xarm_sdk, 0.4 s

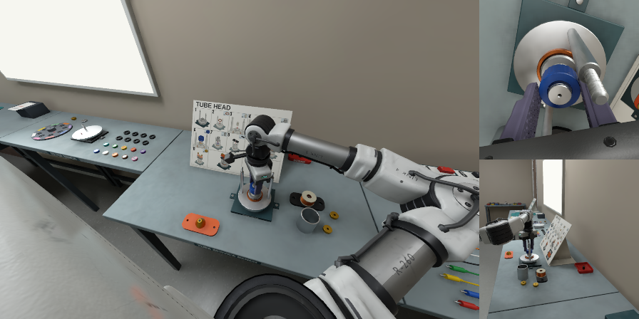R 577 158 99, 0 0 -100, 72 69 -1, 41. Base. Camera 243 39 546, 65 35 -68, 47 -88 0
arm.set_servo_cartesian([577.4, 158.0, 99.5, -179.7, 0.1, 133.6])
arm.set_gripper_position(316)
base.move(0.0, 0.0, 0.0)

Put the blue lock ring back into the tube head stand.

arm.set_servo_cartesian([579.6, 158.1, 98.3, -179.9, 0.5, 82.9])
arm.set_gripper_position(243)
base.move(0.0, -0.1, 0.0)
